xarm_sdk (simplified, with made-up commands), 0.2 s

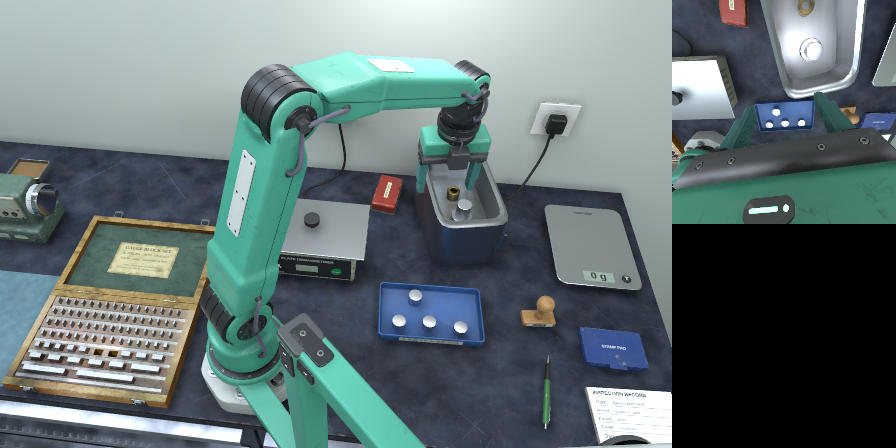R 438 -12 1121, 1 0 -100, 83 -56 1, 80. Camera -142 -418 1805, 40 51 -76, 78 -62 0
arm.set_servo_cartesian([438.1, -12.3, 1120.9, 179.5, -0.3, 56.2])
arm.set_gripper_position(622)

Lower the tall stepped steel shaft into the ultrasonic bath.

arm.set_servo_cartesian([430.6, -11.7, 1124.1, 180.0, 0.1, 56.2])
